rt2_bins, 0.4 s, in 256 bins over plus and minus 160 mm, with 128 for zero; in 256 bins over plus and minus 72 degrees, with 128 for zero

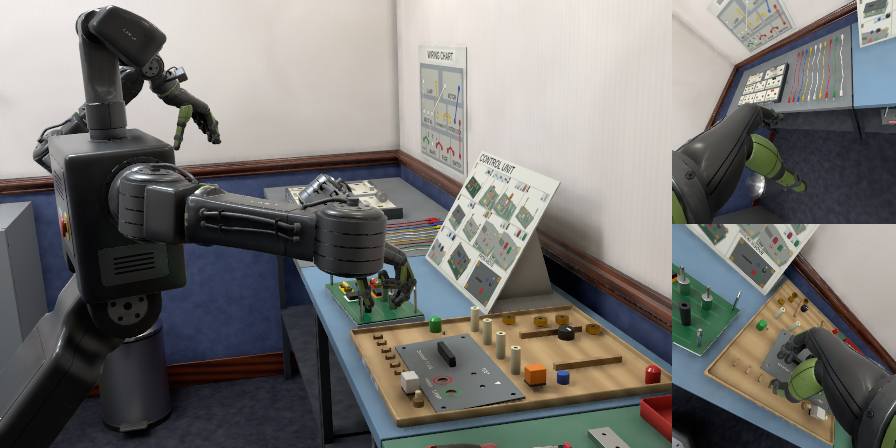R 430 -193 105, -1 -2 -100, 98 -21 -1, 33, tips 15 23 124, 24 71 125, 6 71 125, -10 40 67, -21 39 59. L 300 501 321, 0 0 -100, -94 -35 1, 96, tips 15 12 123, 21 -106 124, 4 -106 125, -13 -107 122, -28 -104 102. Base. Camera -176 -1339 579, 40 88 -25, 90 -42 -5

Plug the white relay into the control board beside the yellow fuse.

0 103 59 126 128 128 127 167 128 128 128 128 128 128 128 128 128 128 128 128 128 128 128 128 128 128 128 128 128 0 128 128 128 128 128 128 128 128 128 128 128 128 128 128 128 128 128 128
